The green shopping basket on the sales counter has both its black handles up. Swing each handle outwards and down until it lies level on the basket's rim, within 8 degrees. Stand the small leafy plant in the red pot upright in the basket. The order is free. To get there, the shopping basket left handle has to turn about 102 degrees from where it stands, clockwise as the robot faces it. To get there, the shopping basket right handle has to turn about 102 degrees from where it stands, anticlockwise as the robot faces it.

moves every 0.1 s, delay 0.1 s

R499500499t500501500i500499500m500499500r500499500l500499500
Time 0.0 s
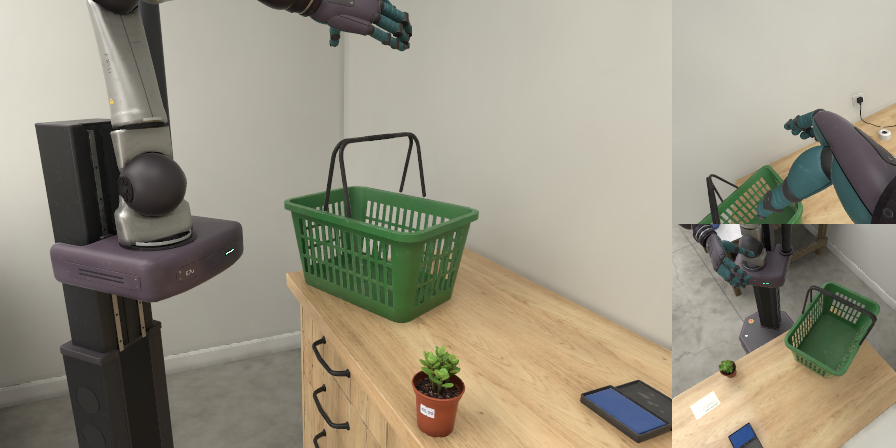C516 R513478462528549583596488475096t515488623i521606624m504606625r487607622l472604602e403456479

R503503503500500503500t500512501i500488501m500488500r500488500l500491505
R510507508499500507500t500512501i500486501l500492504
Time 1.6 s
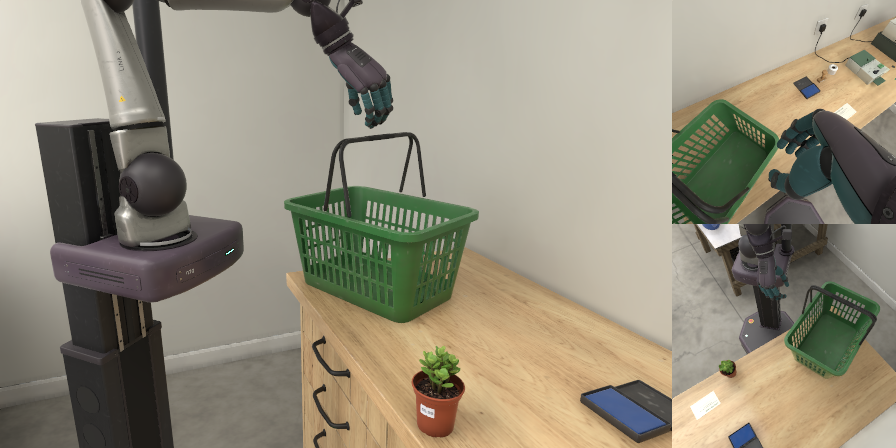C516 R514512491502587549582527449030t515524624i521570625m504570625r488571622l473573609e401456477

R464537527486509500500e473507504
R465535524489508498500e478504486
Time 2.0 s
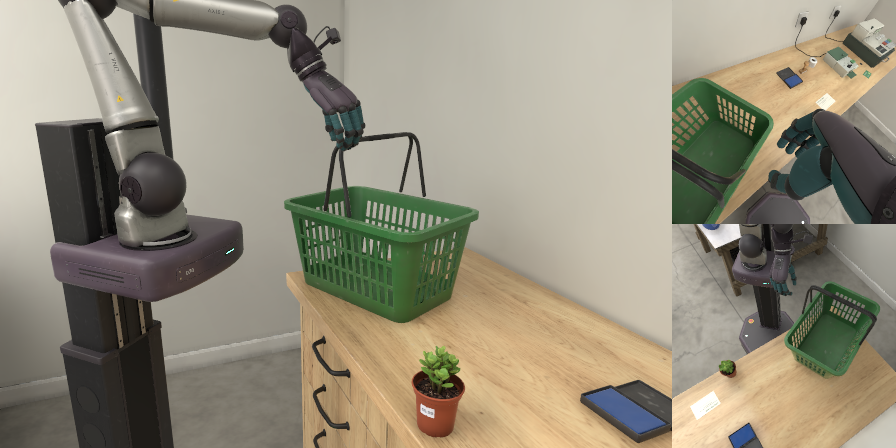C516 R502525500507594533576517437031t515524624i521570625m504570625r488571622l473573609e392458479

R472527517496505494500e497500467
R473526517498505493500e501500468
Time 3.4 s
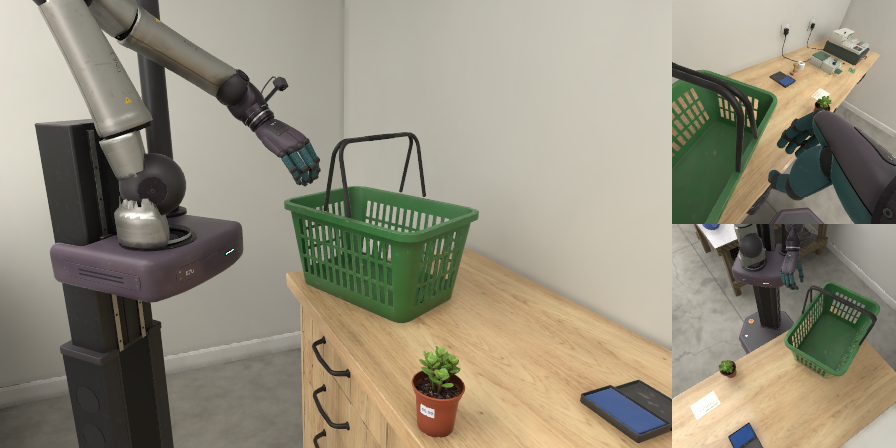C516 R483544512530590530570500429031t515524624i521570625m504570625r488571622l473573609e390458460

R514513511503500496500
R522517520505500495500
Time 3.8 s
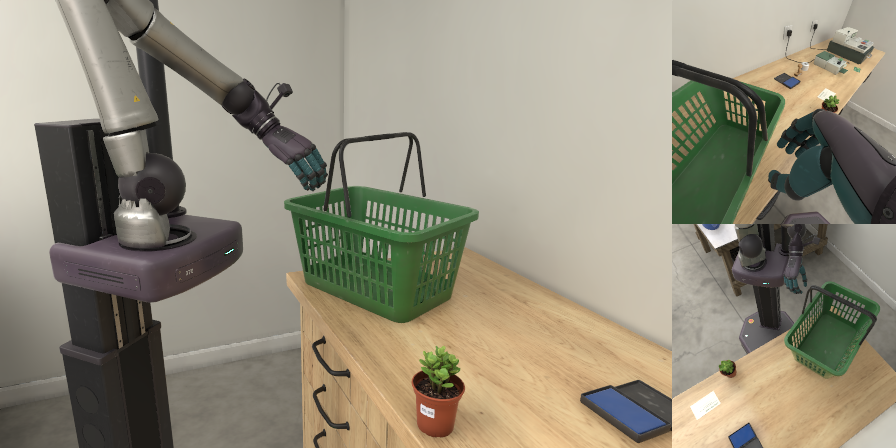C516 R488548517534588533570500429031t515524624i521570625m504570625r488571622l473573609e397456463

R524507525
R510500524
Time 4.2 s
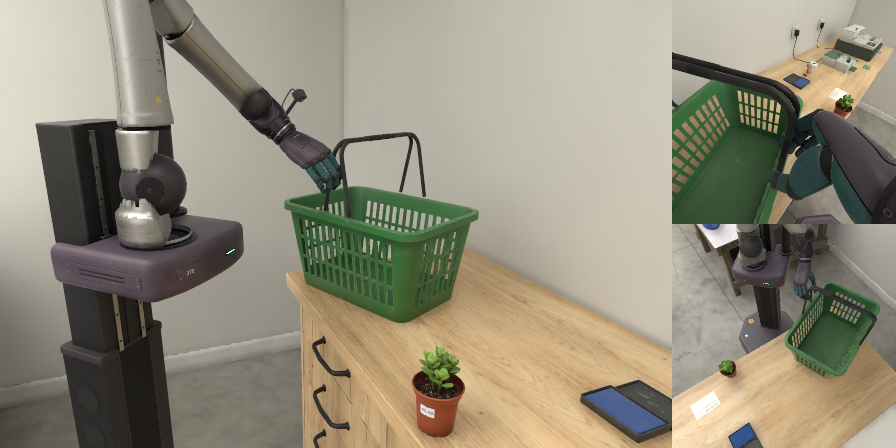C516 R496550526535587535570500428031t515524624i521570625m504570625r488571622l473573609e414454468

R482484522500500500500
R487475516498500502500
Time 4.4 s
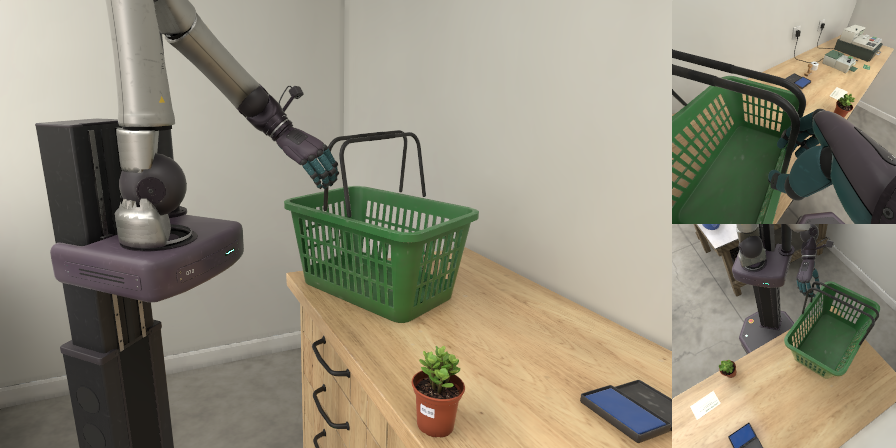C516 R493548530536587535570500428032t515524624i521570625m504571626r488571622l473573609e416454468

R495467511496500504500
R506461511494500506500
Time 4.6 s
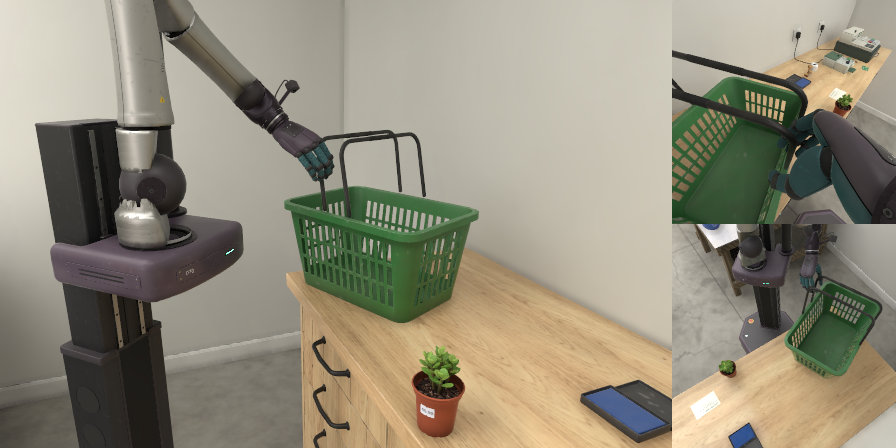C516 R491544533535587534570500428032t515524624i521570625m504571626r488571622l473573609e415454468

R514460516492500508500
R522467522491500509500
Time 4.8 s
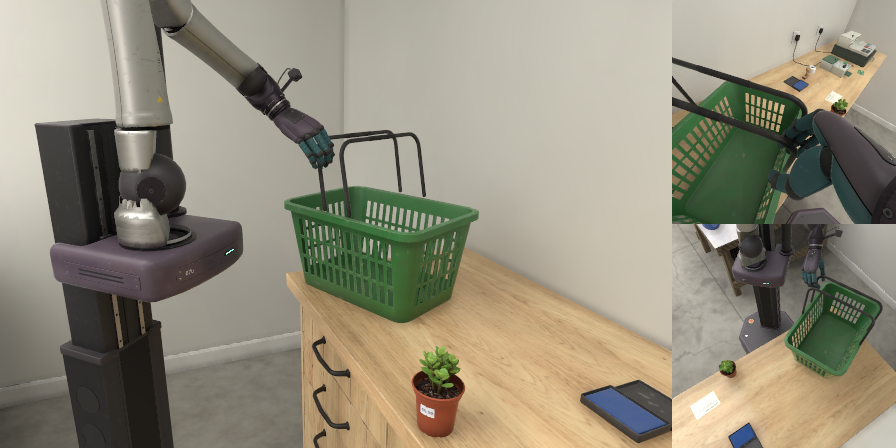C516 R492537535532590531570500428031t515524624i521570625m504570626r488571622l473573609e414454468

R525475526492500509500t500505500i500495500m500494500r500494500l500495500
R523483523494500507500t500511500i500489500m500487500r500487500l500489500
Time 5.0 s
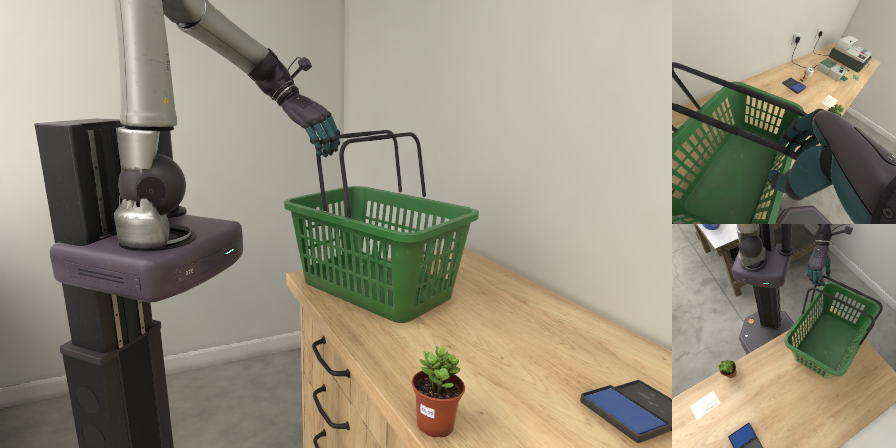C516 R495532539527593525570500428031t515524624i521570625m504570626r488570622l473573609e420454469

R517489518495500505500t500511500i500489500l500488500
R509494510t500504500i500495500m500494499r500494500l500495500
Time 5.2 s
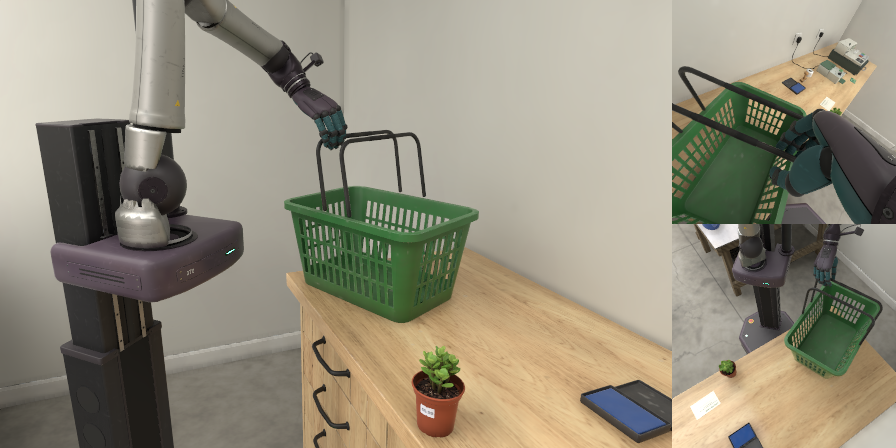C516 R499529543522595522570500428016t515531624i521563625m504561626r487562622l473565609e428455472

R504497504t500503500i500496500m500498499r500498500l500497500
Ri500498500m500499500
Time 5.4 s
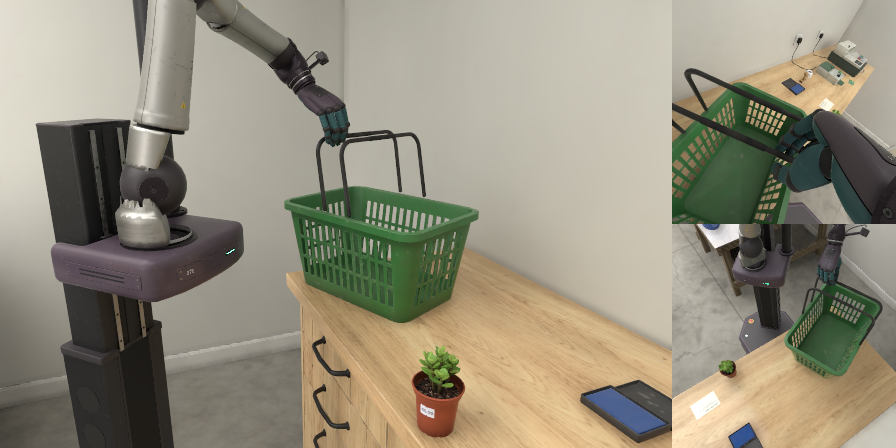C516 R501528544521596520570500428010t515534624i521560625m504558625r487558622l473562609e433456474

Rt501506498i500496499m500498500
Rt501510497i500494498m500497499
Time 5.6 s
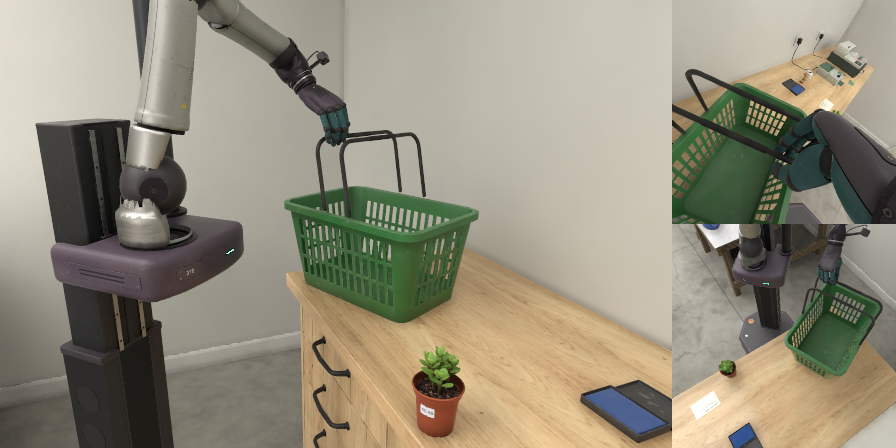C516 R501528545521596520570500428007t515535624i521558625m504557625r487558622l473560609e434456474

Rt500500501i500500501m500501500
Rt500499500i500499500m500501500r500494500l500494500
Rt500503499i500496499m500499500
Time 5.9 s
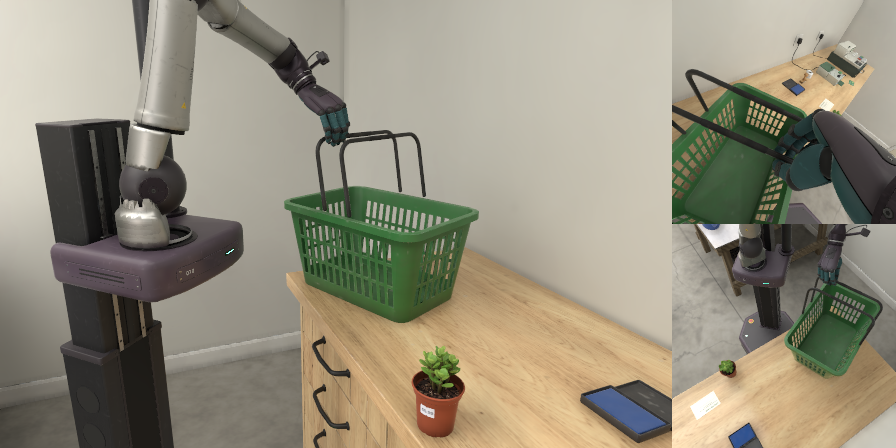C516 R501528545521596520570500428003t516538624i521557625m504556625r487558622l473560609e434456474

R498498499t500503499i500498499m500499500
Rm500498500r500497499
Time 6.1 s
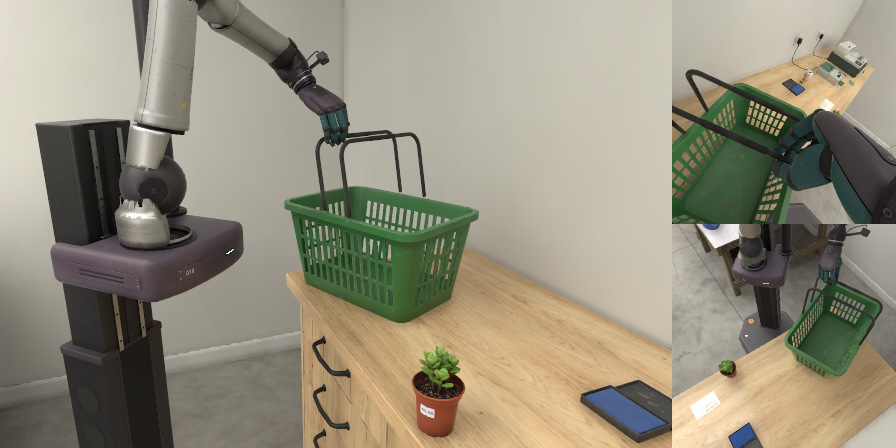C516 R501528545521596520570500428004t515537624i521556625m504556625r487554622l472556610e434456474

Rt500502500
R498498498t500501500
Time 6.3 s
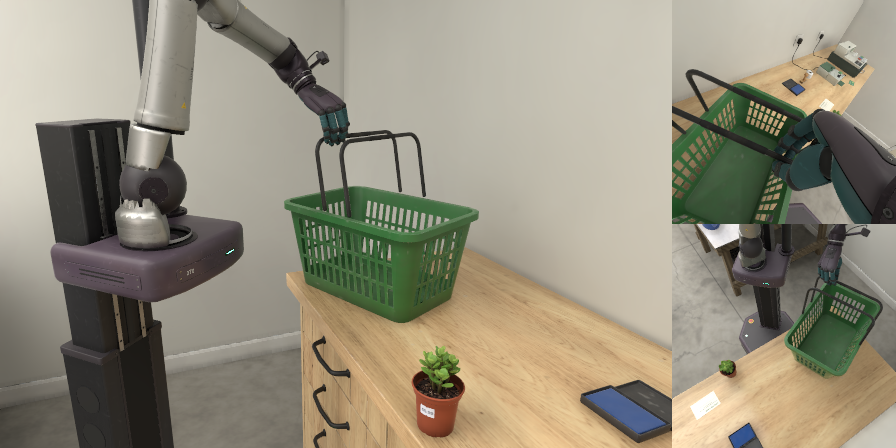C516 R501528545521596520570500428004t515537624i521556625m504555625r487551622l472556610e434456474

Rm500501500
Rt500501500
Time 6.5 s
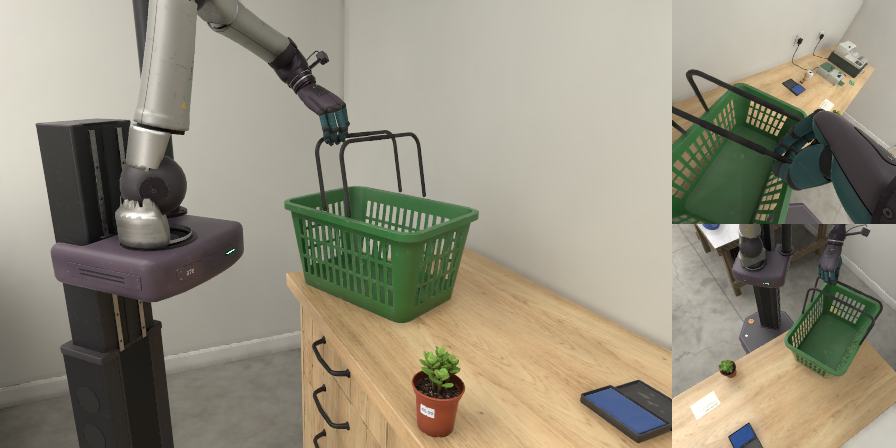C516 R501528545521596520570500428004t515536624i521556625m504555625r487551622l472556610e433456474

Rt500500499i499500500
R494501503
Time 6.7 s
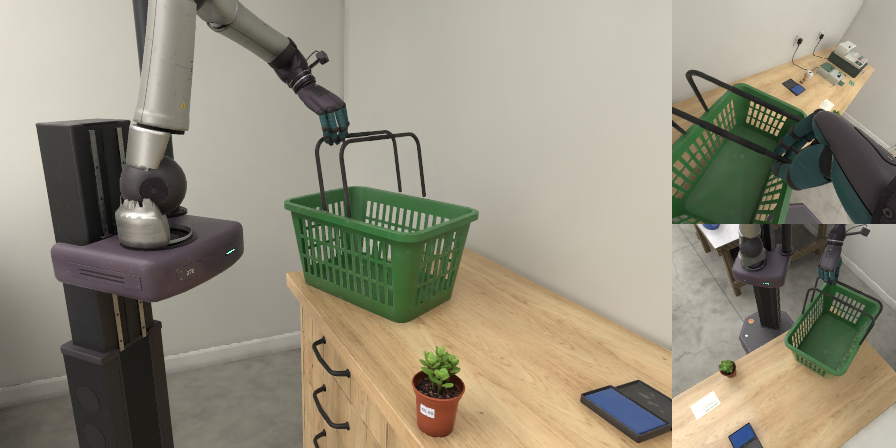C516 R501528544521596520570500428005t515536624i521556625m504556625r487551622l472555610e433456474

R486504512500499500500
R476510522t500501500i501500500
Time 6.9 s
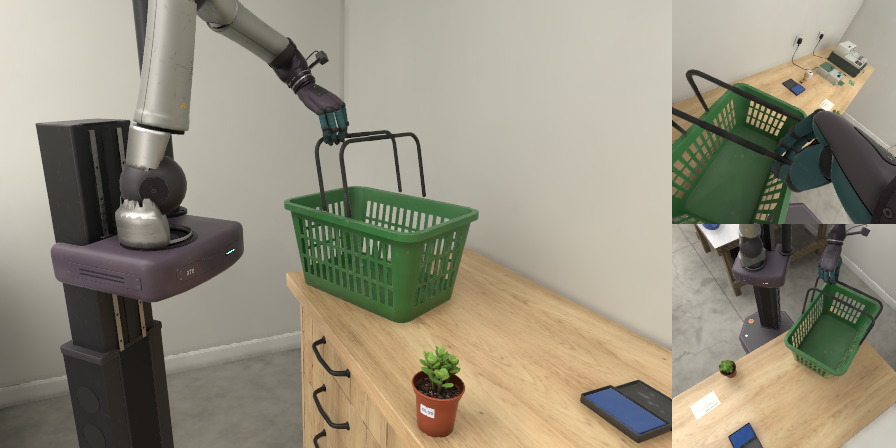C516 R500528545521596520570500428006t515535624i520556625m504556625r487551622l472555610e433456474

R468517530t500504500i501498500m500499500
R465525534t500505499i500498499
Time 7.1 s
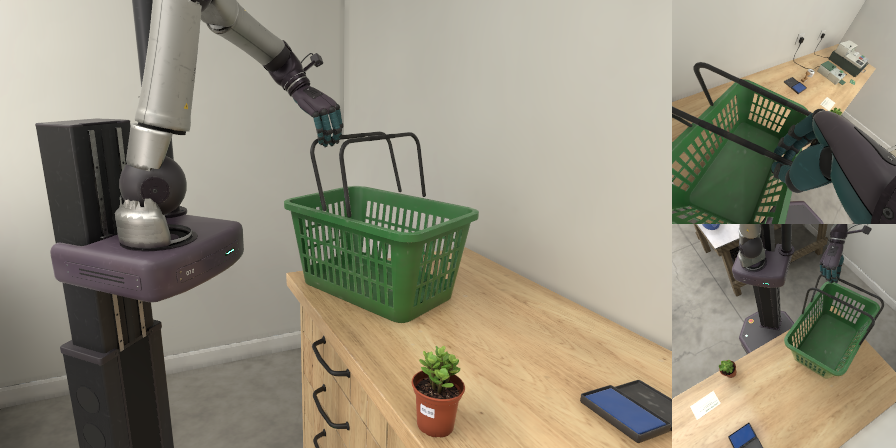C516 R496530549521596521570500429006t515535624i521556625m504556625r487551621l473555610e435456476

R464533534
R467539532t500503499m500499500
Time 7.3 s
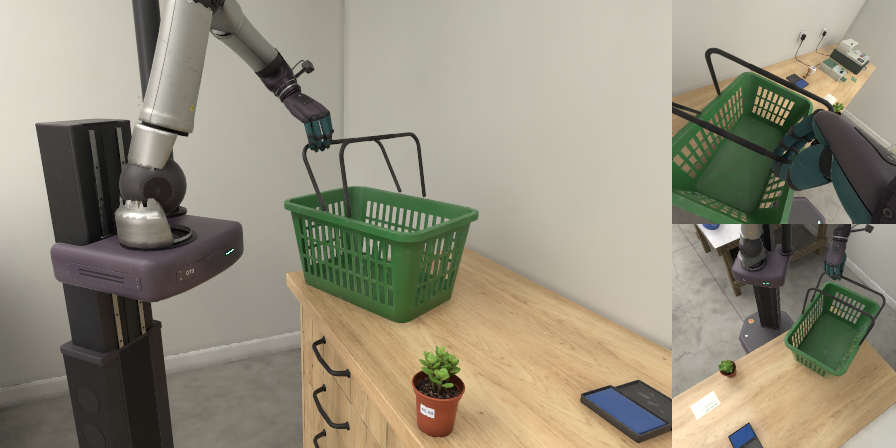C516 R490535555521596520570500429004t515536624i521556625m504555625r487551621l473555610e438458480

R470544528t501502500i500499500
R475545522t501501500
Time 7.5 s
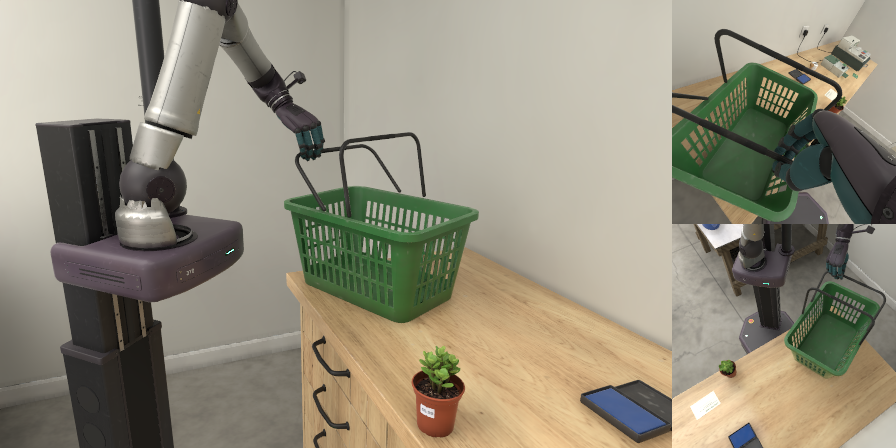C516 R485542561521596520570500429003t515537624i521556625m504555625r487551621l473555610e442460485

R481542516t501501500
R486538511m500501500
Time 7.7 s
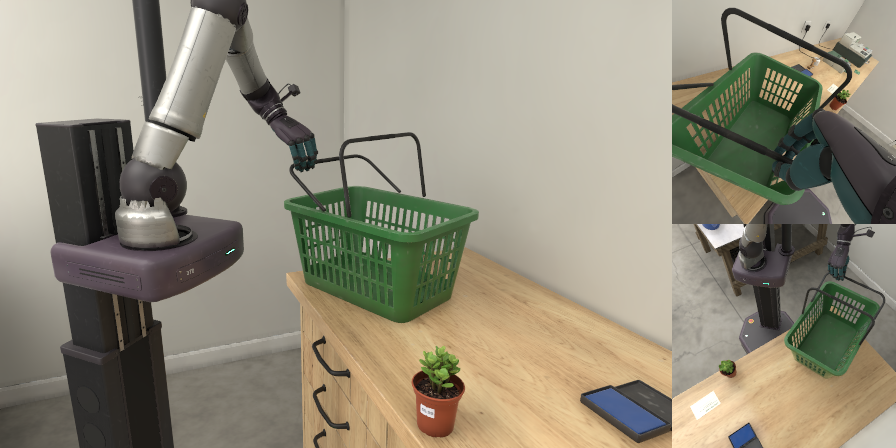C516 R481550565521596520570500429003t515537624i521556625m504554625r487551621l473555610e446463491

R490534507e515514522
R493530505
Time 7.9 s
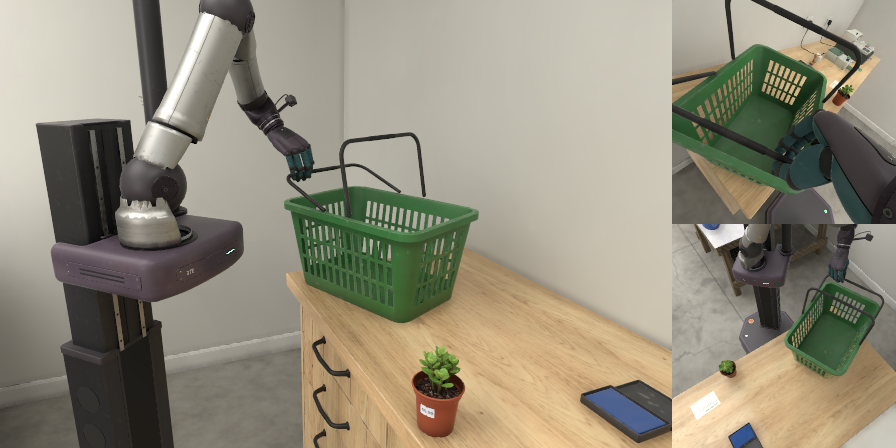C516 R479556567521596520570500429004t515536624i521556625m504555625r487551621l473555610e448465496

R494527504t500501500
R496521502t500499500i500502500m500501500r500502500l499500500
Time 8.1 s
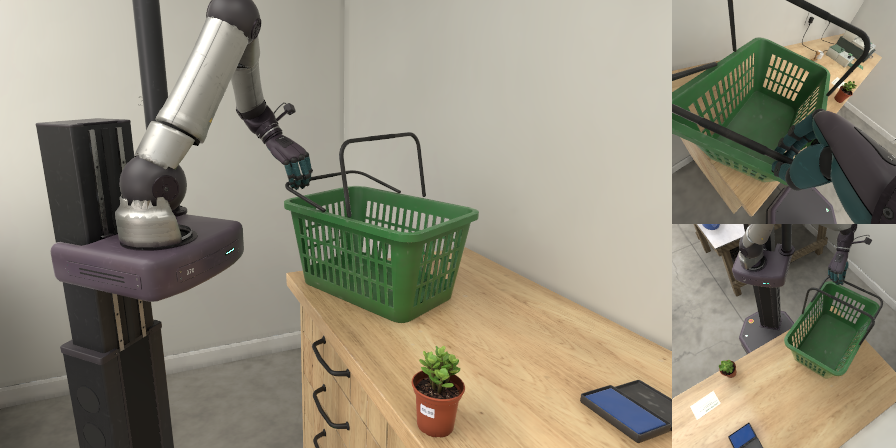C516 R478561568521596520570500429004t515536624i521555625m504555625r487551621l473555610e451467499

R497513500t500494500i500507501m500507501r500509501l498507500
Rt500488500i500513500m500512500r500517501l498512500
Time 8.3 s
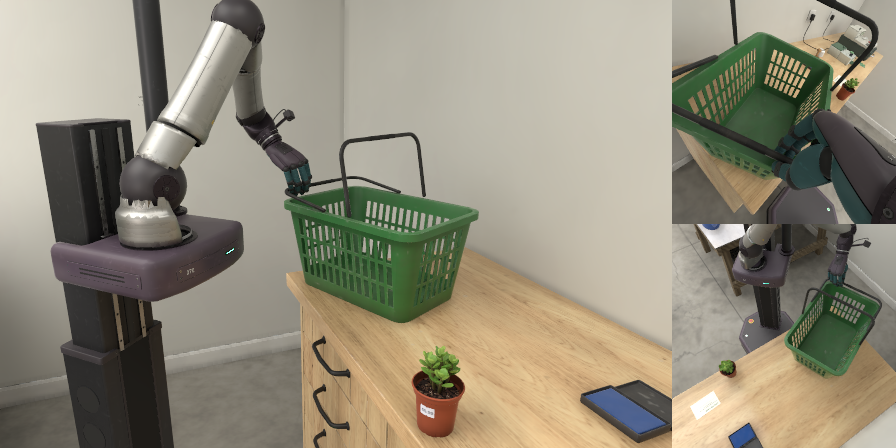C516 R477565569521596520570500429005t515536624i521557625m504556625r487552621l473556610e452469502

R499501499t500488500i500513500m500514500r500518500l500515500
hold
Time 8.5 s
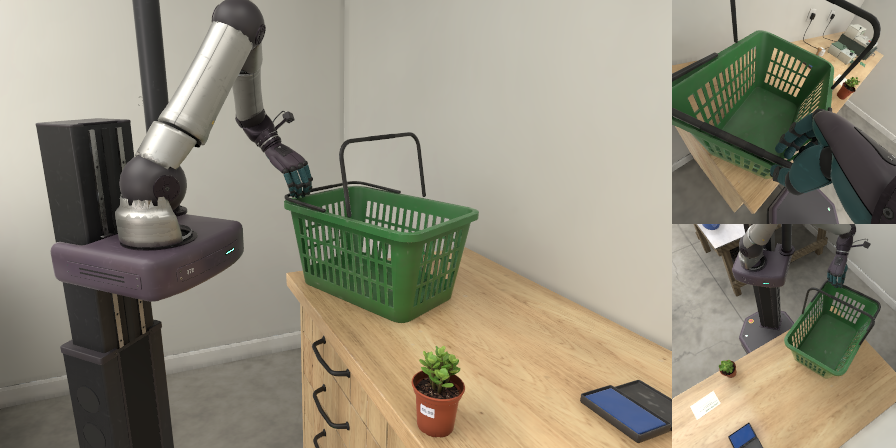C516 R477566569521596521570500429021t515528624i521565625m504564625r487563622l471564610e452469502

Rt500496500l501507499
hold
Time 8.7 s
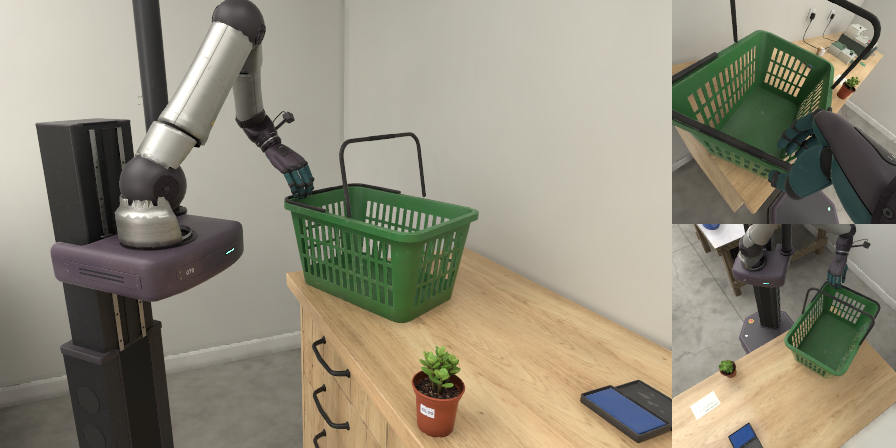C516 R477566569521596521570500429032t515523624i521570625m504571625r487571622l472572610e452470502

hold
R500487498
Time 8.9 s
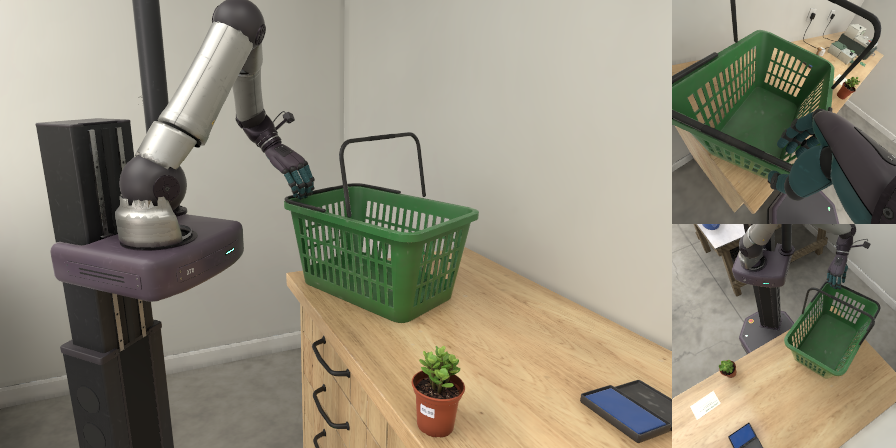C516 R477566569521596521570500429033t515522624i521571625m504571625r487572622l473574609e452470502

R501473497
R505456493
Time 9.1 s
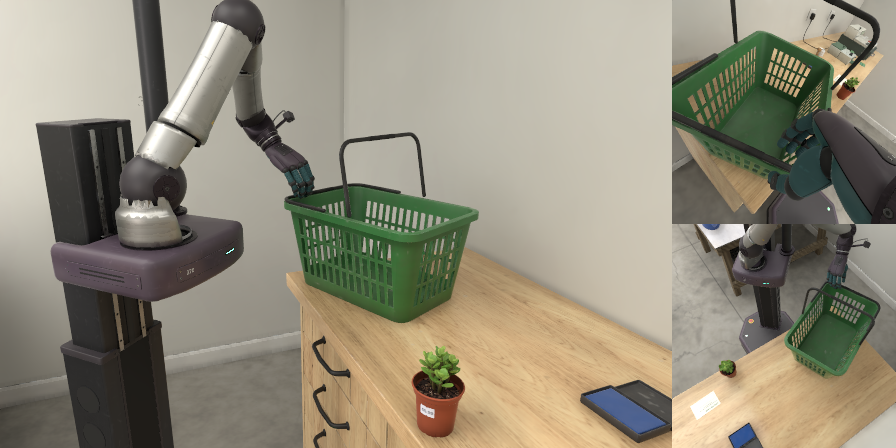C516 R477564569521596520570500429034t515522624i521571625m504571625r487572622l473574609e452469502

R511447487
R519444479
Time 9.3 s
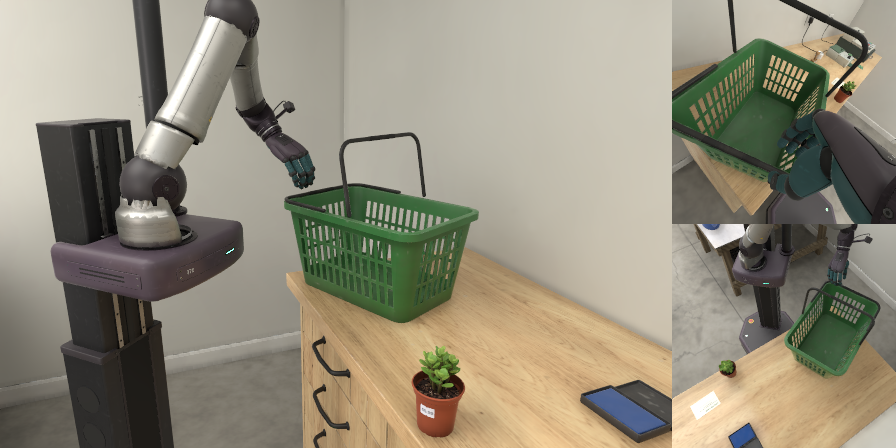C516 R478557568521596521570500429034t515522624i521571625m504571625r487572622l473574609e450467499

R525446472e481482461
R529448468
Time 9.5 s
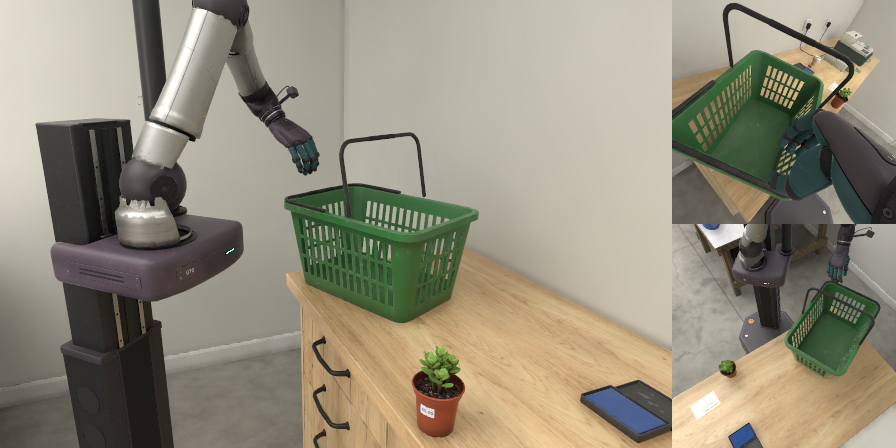C516 R482547564521596521570500429034t515522624i521571625m504571625r487572622l473574609e446463493

R531449467
R531449467
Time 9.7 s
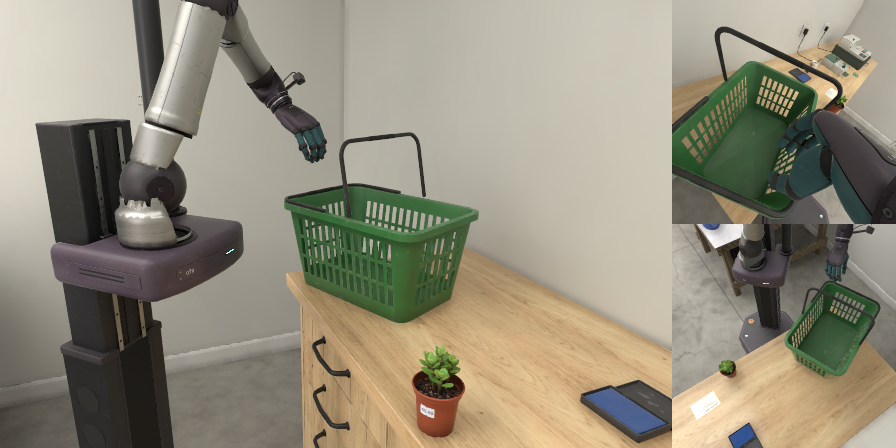C516 R487538559521596521570500429034t515522624i521571625m504571625r487572622l473574609e443460485

R531450467
R533455464
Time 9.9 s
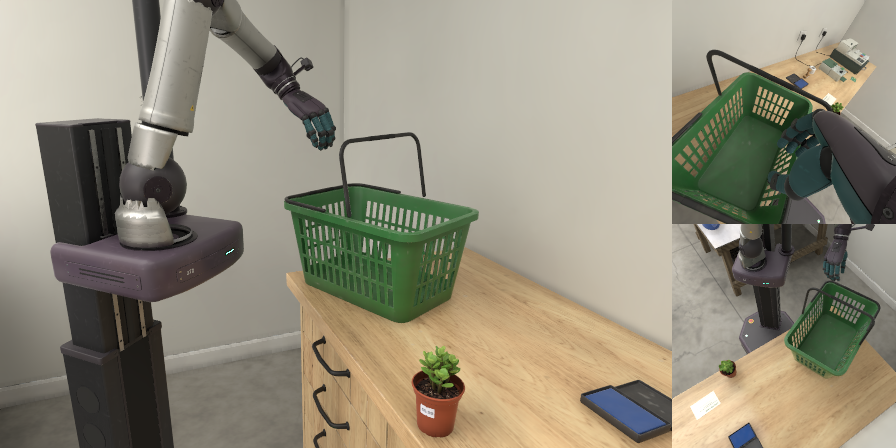C516 R492530553521596521570500429034t515522624i521571625m504571625r487572622l473574609e438458480

R537462461
R541475457500500500500
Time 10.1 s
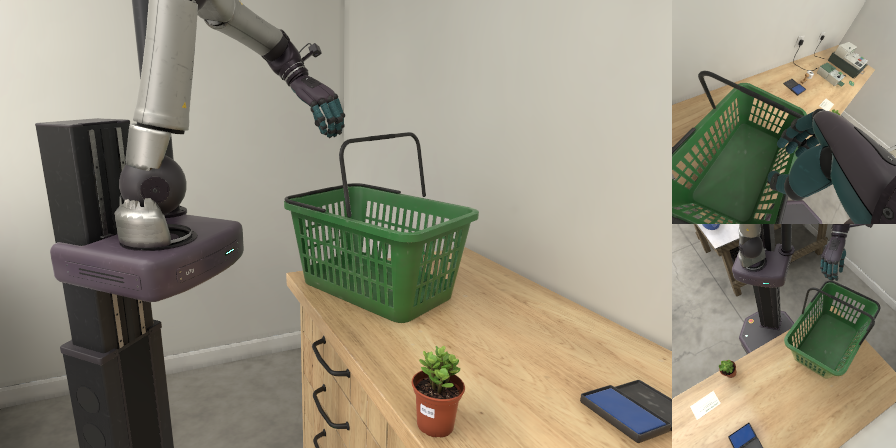C516 R498522547521596521570500429034t515522624i521571625m504571625r487572622l473574609e433456475

R543489456
R537507461
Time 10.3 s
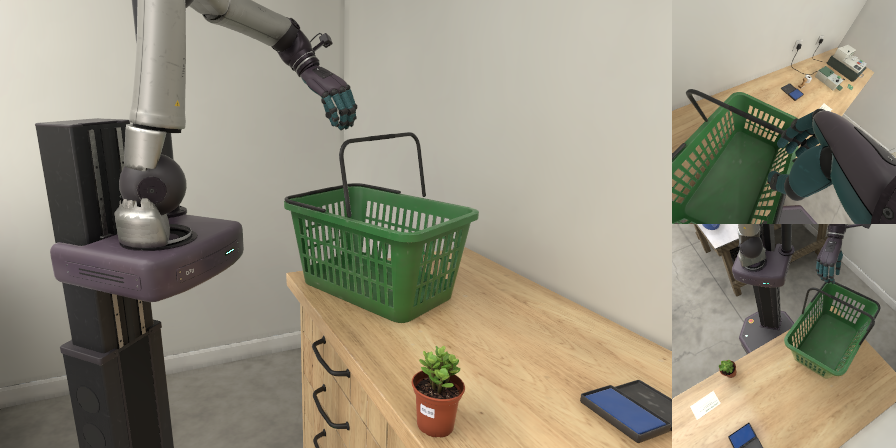C516 R505518540520596521571500429034t515522624i521571625m504571625r487572622l473574609e429455472

R527522470t500507500i500494500m500494500r500494500l500494500
R515529483t500513500i500488500m500488500r500488500l500487500
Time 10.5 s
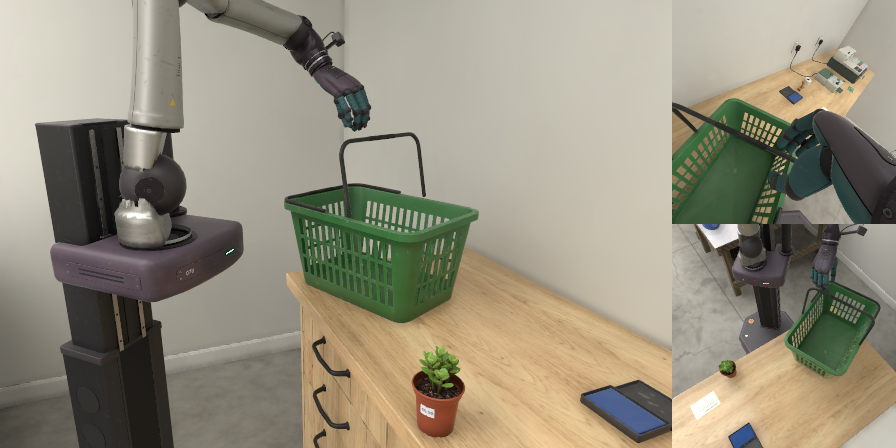C516 R512519533520596521571501429033t515522624i521571625m504571625r487572622l473574609e427455471

R506527492t500512500i500488500m500488500r500488500l500488500
R500518498t500503499i500498499m500499499r500494500l500494500
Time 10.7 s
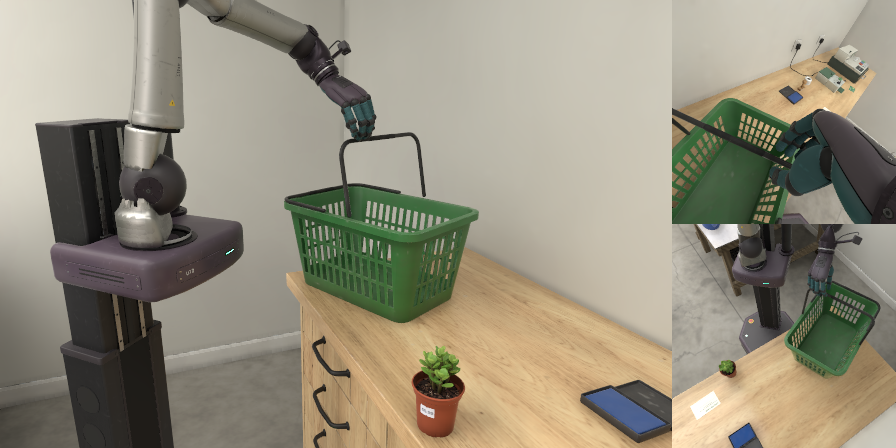C516 R515525531520596521571500429017t515531625i521563626m504563625r487563622l472565609e428455471

Rt501508498i500496499m500498499r500497500l500497500
Rt500501500i500499500m500499500
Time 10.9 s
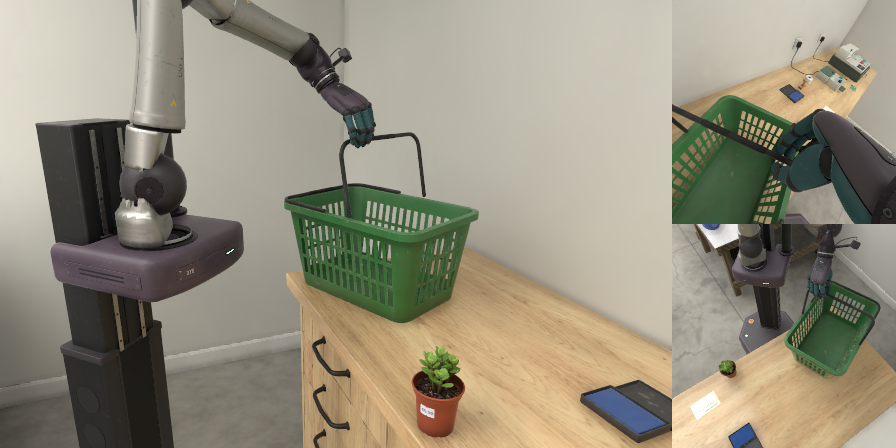C516 R515528531520596521571500429012t515534624i521560625m504561625r487560622l473561609e429455471

Rt500504499i500496500m500497500
Rt500506498i500495499m500497500
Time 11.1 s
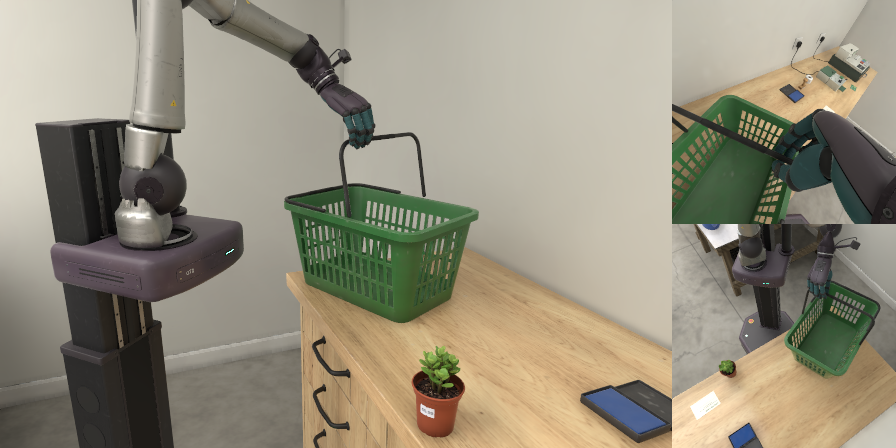C516 R515528531521596521570500429007t516536624i521559625m504560625r487559622l472560609e429455471

Rt501508497i500494498m500497499
R504498494r500495500l500495500
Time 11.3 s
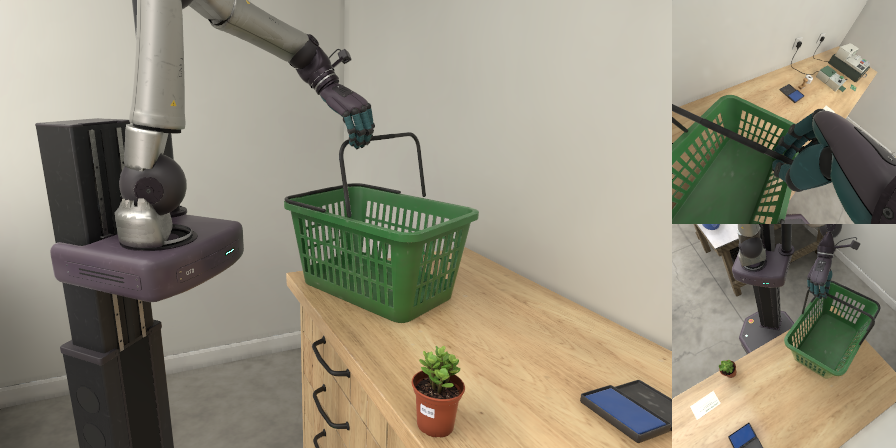C516 R515528531521596521570500429004t515538623i521557625m504558625r487558622l473560609e429455471

R513497485
R525497473500500499500m500499500
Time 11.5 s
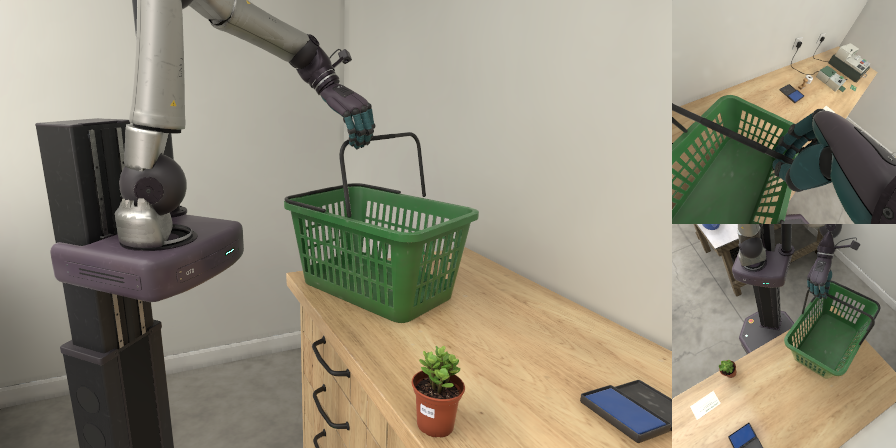C516 R515528530520596521571500429003t516539623i521557625m504557624r487556622l472558609e429455471

R535500463l501499500
R542506456
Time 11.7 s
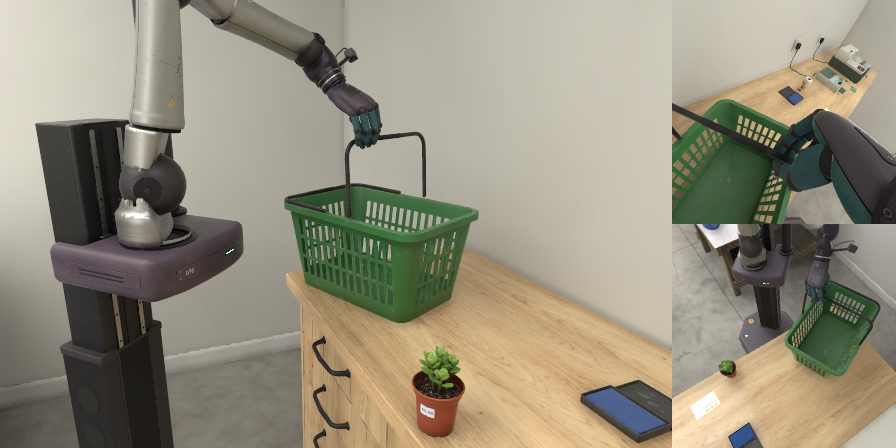C516 R520527525521596521571500429003t516539623i521557625m504556624r487554622l472557609e429455470

R544513454
R542522456500500499500
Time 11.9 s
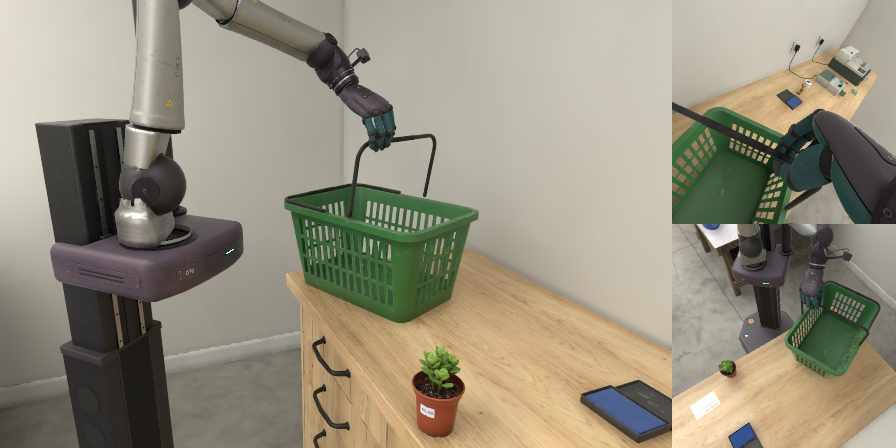C516 R527529518521596521571500429002t516539623i521557625m504556624r487553622l473557610e430455470

R540529458500500498500t500506499
R536537461
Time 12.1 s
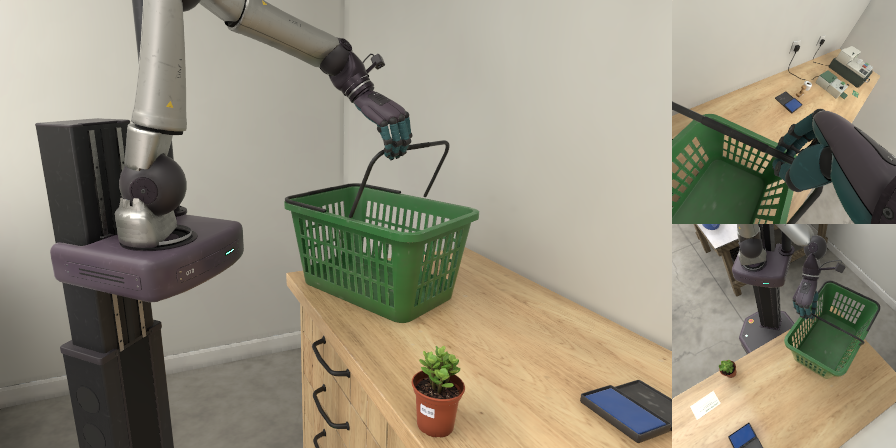C516 R535533511521596521571500429002t516539623i521557625m504556624r487553622l473557610e433456469

R532543465i499495499r500499500e533509493
R526547470m500499500l500499500
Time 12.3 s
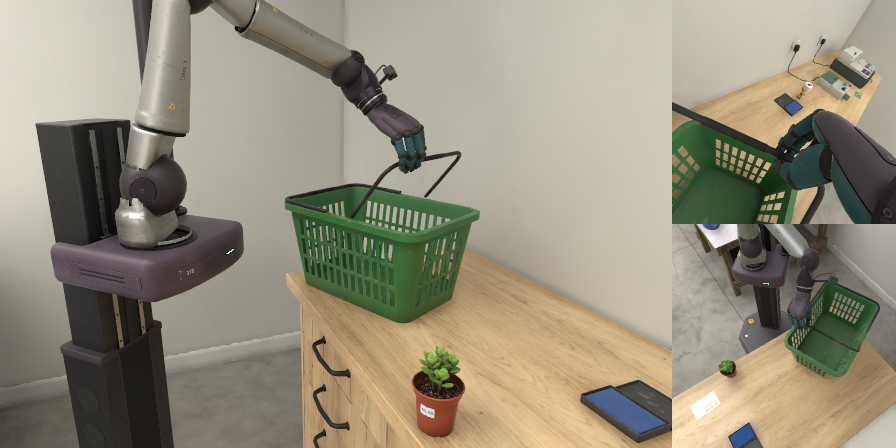C516 R541539504522595521571499429000t516540623i521555624m504556624r487553622l473556609e437457468

R520547477t500503499i500497499r500498500
R513543483t500501499i500498499
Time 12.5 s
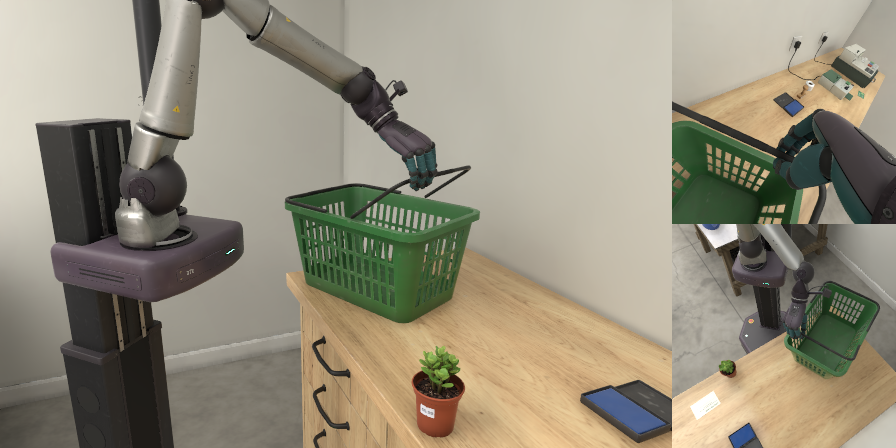C516 R546548499522595521571499429000t516541623i520555625m504555624r487553622l473556609e443458467

R508538489500500498500t499500500i500499500
R505533492t499499501i500500501m500501501
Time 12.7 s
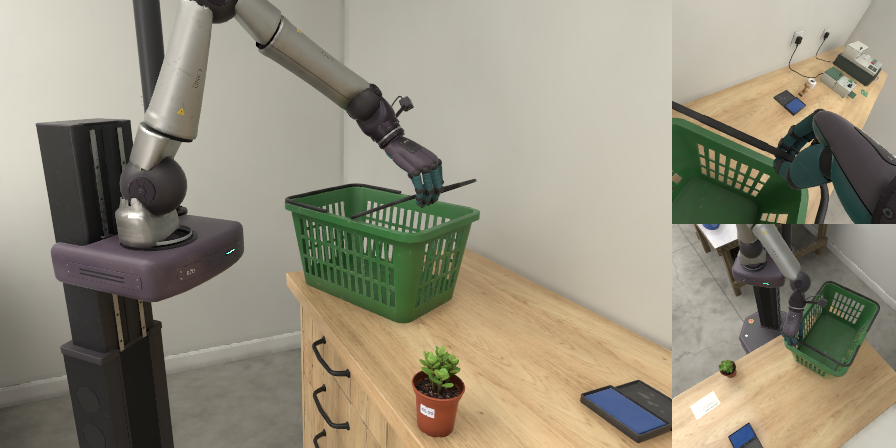C516 R549555497522595521571499429000t516541623i521554624m504555624r487552622l473555609e449460467

R502529495t500499501i500501501r500502500l500501500
R501523497t500497501i500503501m500503501r500504500l499503500
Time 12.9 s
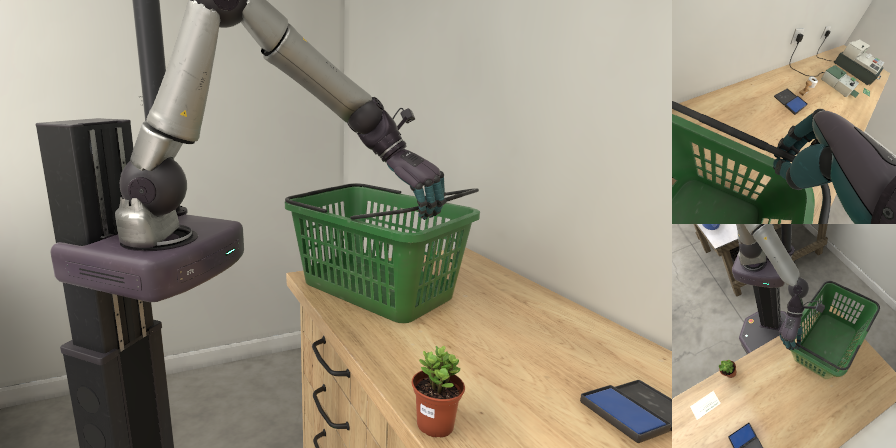C516 R550561495523595521571498429000t515540623i521555625m504556625r487551622l473555609e452462467

R500514498t500489501i500510501m500510501r500511501l500508501
Rt500481501i500517500m500515500r500521501l499518501
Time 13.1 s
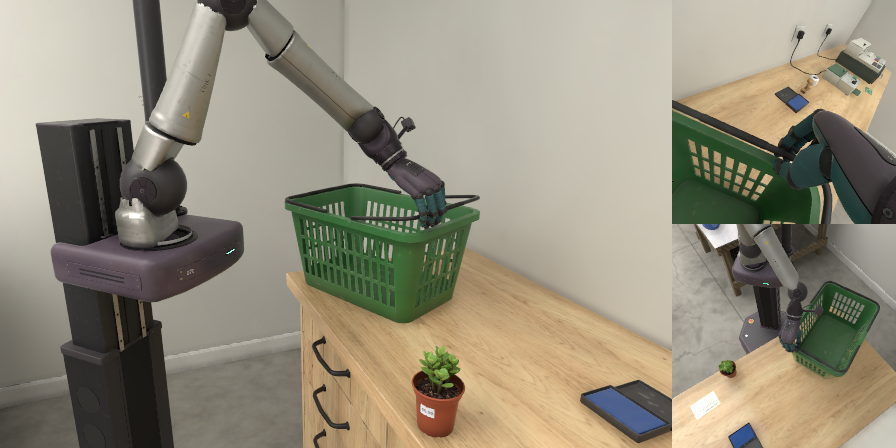C516 R550565495523595521571498429004t515538624i521557626m504557625r487554622l472557609e455463468

Rt500481501m500517500r499518501l500518500
Rt500487500i500512500r500514500
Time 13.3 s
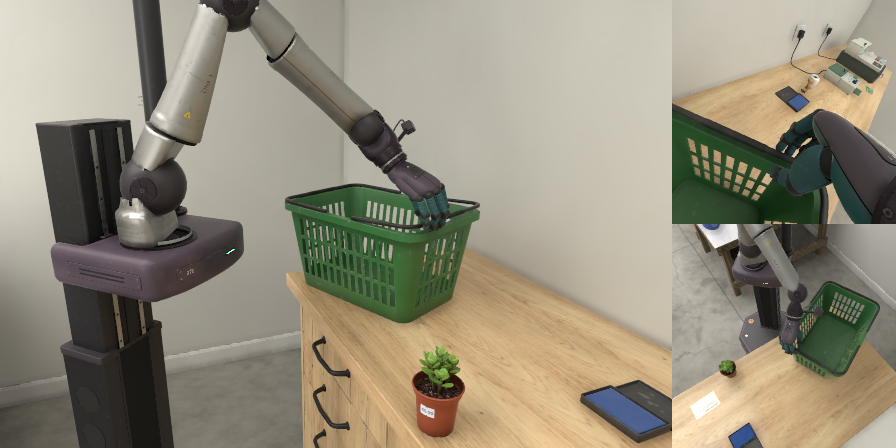C516 R550566495523595521571498429027t515526625i521568626m504568625r487567622l472569611e455463468

Ri500507500m500506500r500508499l501507499
Rr501505499
